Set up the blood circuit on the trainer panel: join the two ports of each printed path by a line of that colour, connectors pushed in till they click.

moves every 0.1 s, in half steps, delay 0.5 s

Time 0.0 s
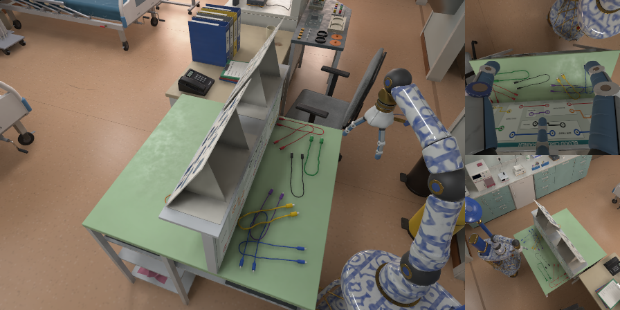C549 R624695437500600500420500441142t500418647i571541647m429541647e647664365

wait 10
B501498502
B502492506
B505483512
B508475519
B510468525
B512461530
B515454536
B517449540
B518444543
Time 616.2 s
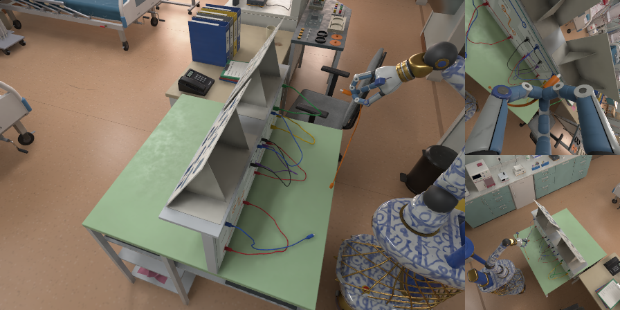C549 R598653446434571526499465594000t500493633i506503630m494507634e701660414

R487556495t500514489i488493489m517487483
R475548492t500515488i486492488m519486481
R461540491
R451538489t500513490i488493490m517487484
R448536490t500512491i490495492m515488486
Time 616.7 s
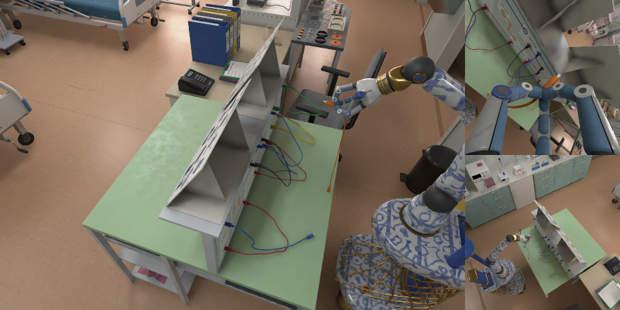C549 R586662441435571526499465594000t500493633i506503630m494507634e694660409

R446540489i489494491m516487485
R444544488500500500500t500514489i488493489m517486483
R445550486t500515488i486492488m519486481
R449556484499500497500
R456564483
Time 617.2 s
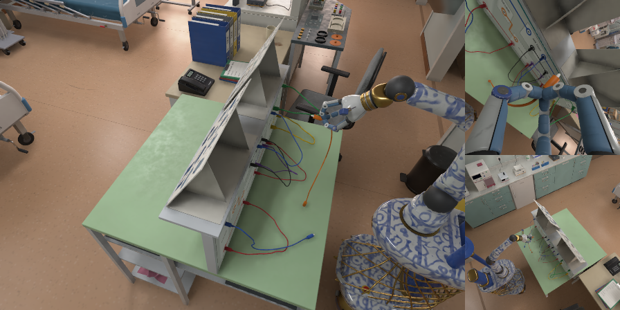C549 R577675438435571526499465594000t500493633i506503630m494507634e693660407

R462572482498502496500t500513490i488493490m517487484e464514474
R471578483499502495500t500514489i487493489m518486482e469514474
R475580483499502495500t500515488i486492488m519485481e473512479
R479582485497502493500
R480582483497502493500
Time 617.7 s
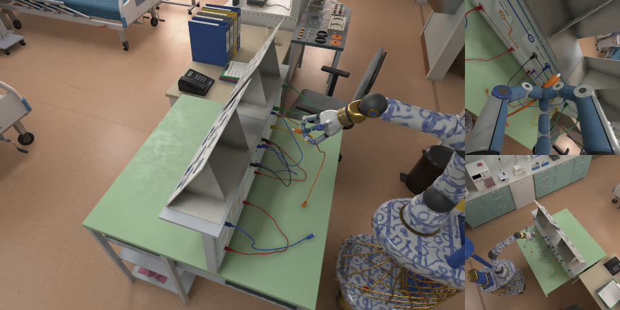C549 R562689435436572526498465594000t500493633i506503631m494507634e679663398

R478584482497502493500
R478584482499500495500
R478586482497500493500
R478584482497502493500
R478586482497502493500
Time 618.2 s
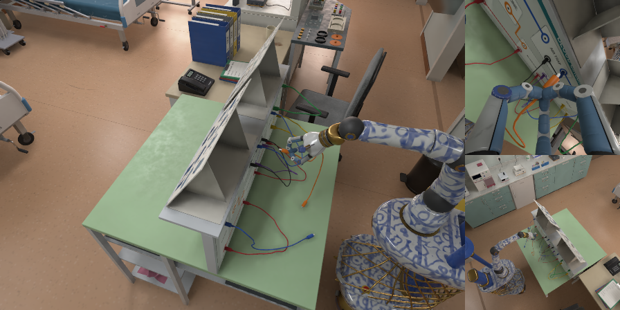C549 R554711430440576526498467594000t500493634i506503631m494507634e670667392

R478586482497502493500
R475584483499502495500
R471584483499502495500
R463578487496500495500
R457570490496500495500
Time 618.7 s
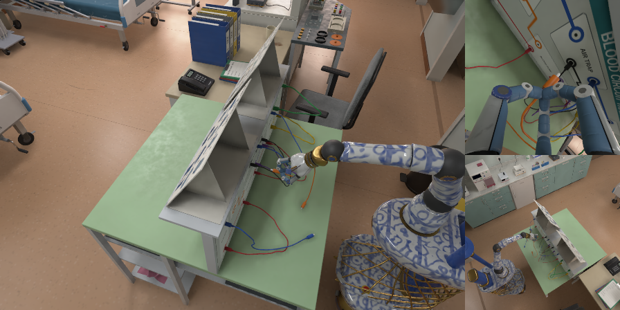C549 R548735425446580525498469595000t500493634i506503631m494507635e659673387

R449556495
R444540499500500500500
R449528504500500500500
R457520502
R476510502
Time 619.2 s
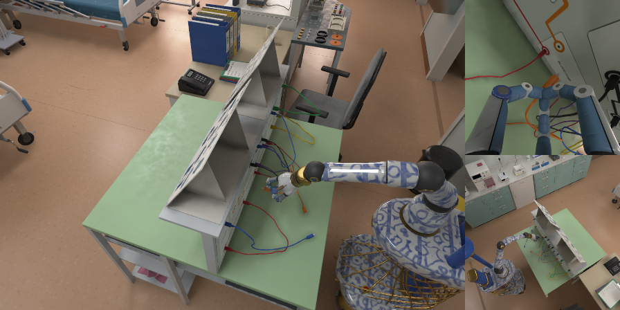C549 R539761420452584523498472596000t500493634i506503631m494507635e643686385

R493502500
hold
hold
hold
hold
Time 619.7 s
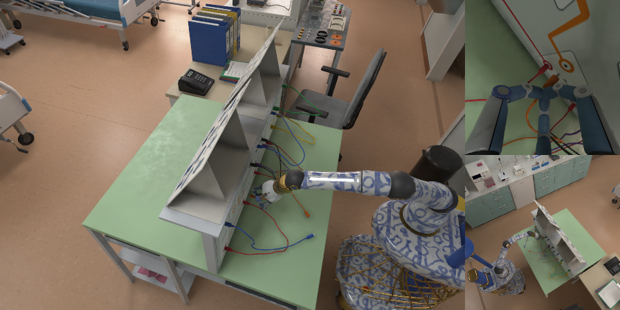C549 R526770420453585523498472596000t500493634i506503631m494507635e633698387

R499498502
hold
hold
R502498501
hold
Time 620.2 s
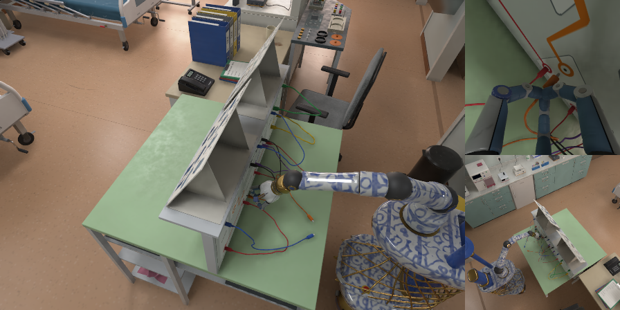C549 R525770420453585523498472596000t500493634i506503631m494507635e632699387

hold
hold
hold
hold
hold
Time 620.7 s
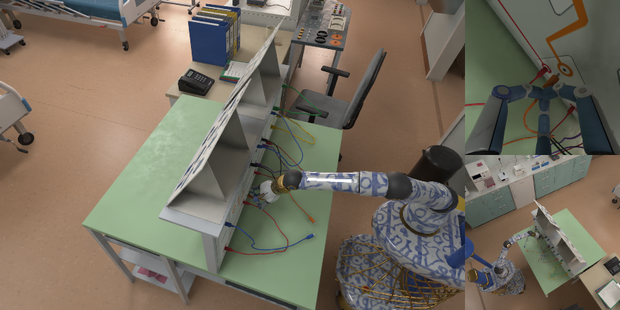C549 R525770420453585523498472596000t500493634i506503631m494507635e632699387

hold
hold
hold
hold
hold
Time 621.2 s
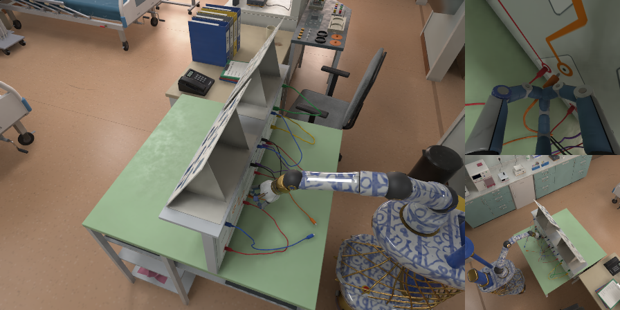C549 R525770420453585523498472596000t500493634i506503631m494507635e632698387

hold
R497500501
R495500501500502500500
R493500503500504500500
R493500503501504503500
R493500503
R495498501500502500500
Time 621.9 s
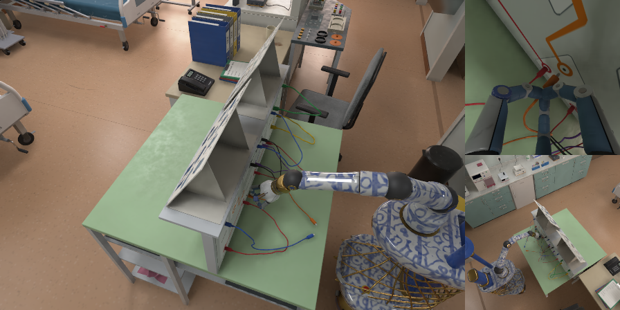C549 R525770420453585523498472596000t500493634i506503631m494507635e632698387

R493500503500502500500
R492500502
R495500501
R495498501
R495498501503500507500
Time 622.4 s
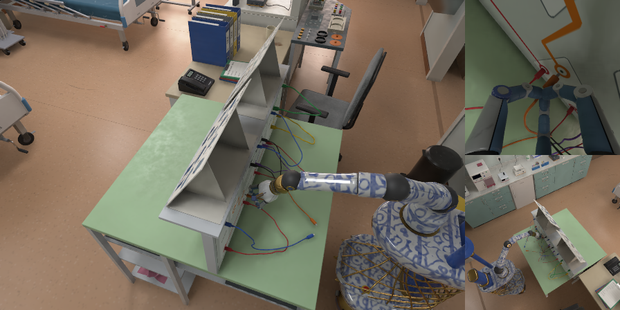C549 R524770421452584525500472596000t500493634i506503631m494507635e631700387

R495500504505500515500
R500500500498500496500
hold
hold
hold
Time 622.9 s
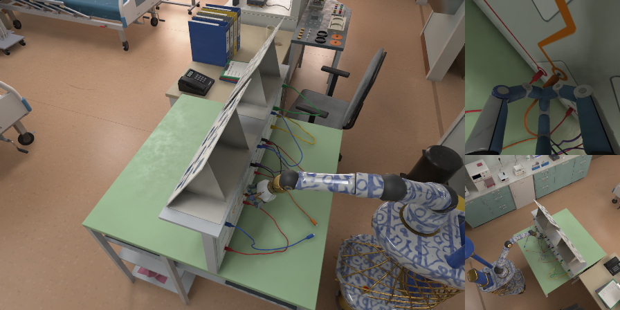C549 R522770421453584525501472596000t500493634i506503631m494507635e630702388

hold
hold
R500498500502500504500
R500496500504498512500
R500496500508498519500
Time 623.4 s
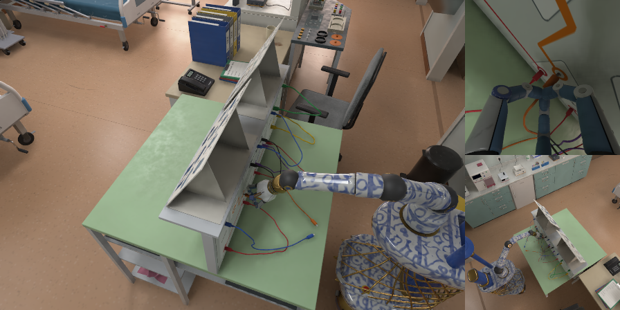C549 R522770421452584525501472596000t500493634i506503631m495507635e630702388

R500496500508498521500
R497496501506498517500
R493496503504500509500
R490498505
R485500505
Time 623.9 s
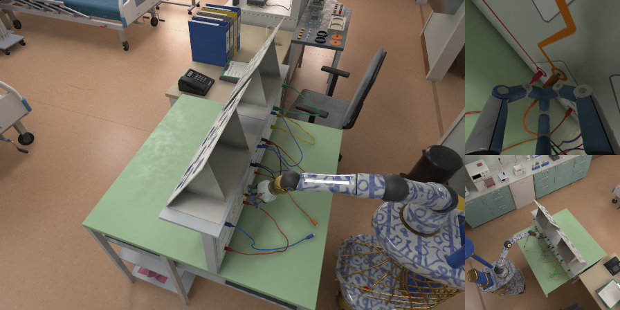C549 R522770421447581526502470595000t500493634i506503631m495507635e632699385

R483500509
R480500509
R478502510
R475502511
R474502512
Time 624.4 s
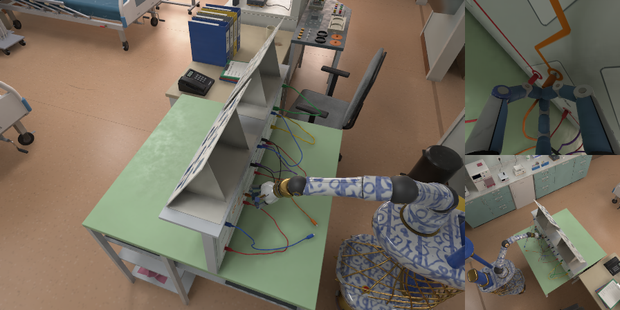C549 R522769421439574529505467594000t500493633i506503631m494507635e634698383

R473502514
R470504515
R496504502500500500500
hold
R494506506500500500500
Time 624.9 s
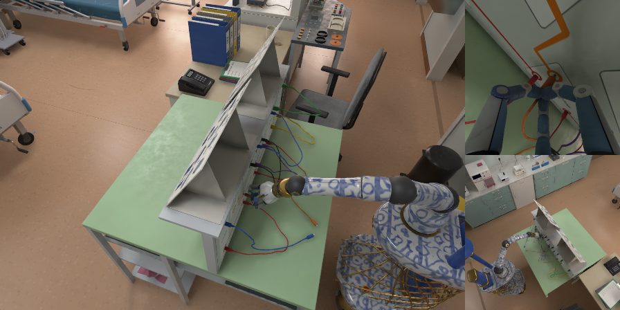C549 R521769421440574529505467594000t500492633i506502630m493506635e633699383

hold
hold
hold
hold
hold
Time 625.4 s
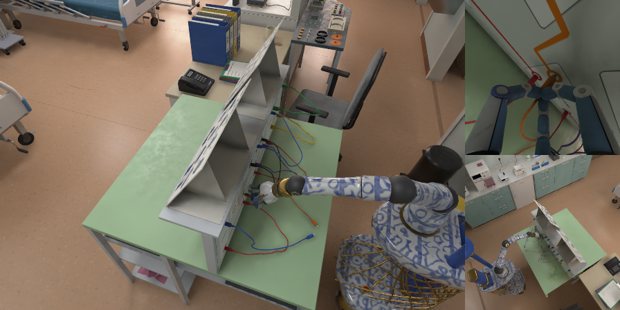C549 R521769421440575529504467594000t500492634i506503630m493506635e634698383

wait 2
R500502504
R506502501
R513502498
R517500494500500500500
hold
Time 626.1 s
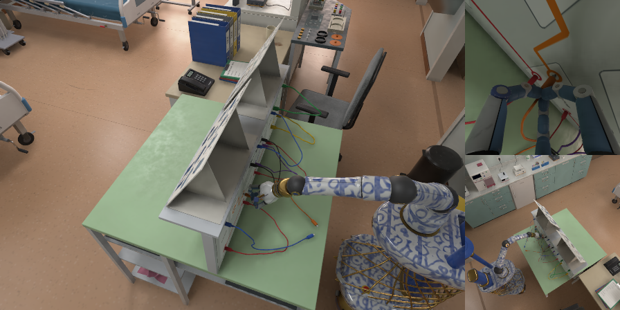C549 R521769421439574529504467594000t500492634i506503630m493506635e634698383

Ri486492487
hold
hold
hold
hold
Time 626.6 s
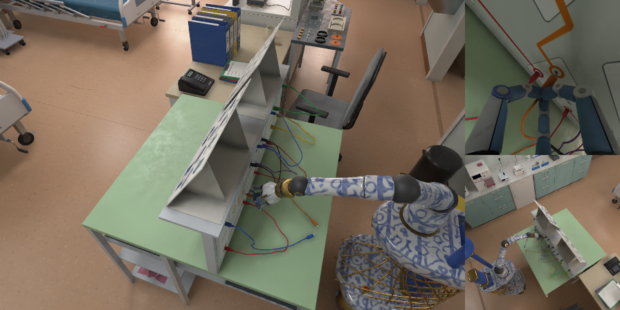C549 R524769421439574529504467594000t500492634i506503631m494507635e636696382

R501500498
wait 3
R500500500
R497502501498502496500
R495504504497504493500
R494504506498504492500
R493502503
R493500503499500497500
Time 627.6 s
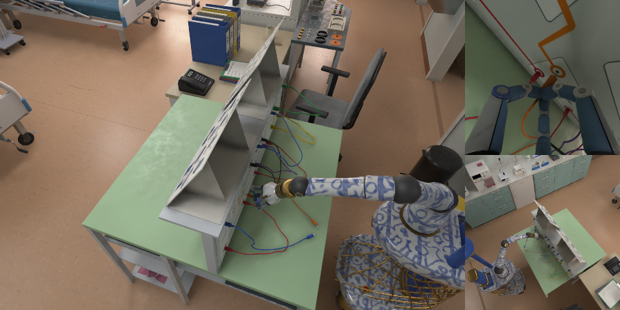C549 R524769420439574529504467594000t500492634i506503631m494507635e636696382

R493500503
R493500503
R495500501501500503500
R496498502502500508500
R496498502503500511500
